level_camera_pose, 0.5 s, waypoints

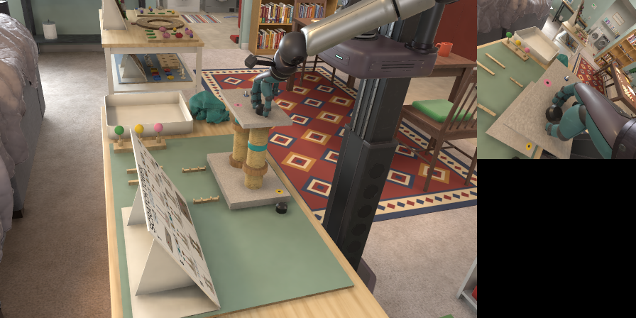R 102 463 1073, 0 100 0, -35 0 94, 44, tips 15 17 124, 24 76 125, 7 76 125, -10 40 66, -21 39 60. Base. Camera 773, 4 51 86, 100 -8 0
R526616518500600500465500594044t500500500i500500500m500500500r500500500l500500500 B500500500

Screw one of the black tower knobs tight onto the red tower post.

R526615518500600500432500574037t500506500i500494500m500494500l501500500 B499500500
